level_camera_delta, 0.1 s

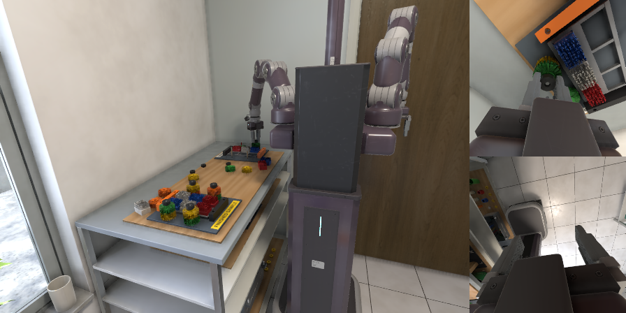R 737 303 1156, 0 100 0, 93 0 -38, 94. L 114 406 1546, 0 100 0, -92 0 -40, 26. Base. Camera 494, -2 31 95, 100 5 0

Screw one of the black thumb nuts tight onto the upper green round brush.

R500500500 L500500500500500500515 B500500500
